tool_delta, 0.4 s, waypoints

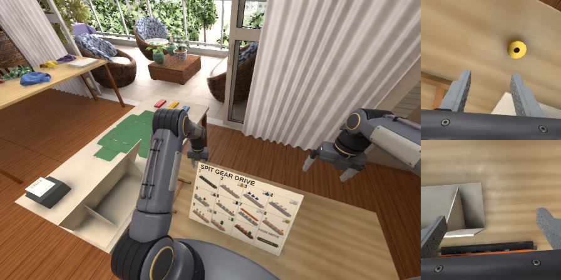R 400 476 313, 0 100 0, 94 0 -35, 110. L -67 744 535, -1 98 -17, 100 0 -5, 48. Base. Camera 1597, 0 71 71, 100 0 0

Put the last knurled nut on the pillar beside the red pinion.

R500500500500500500500 L522536518505496526500 B500500500
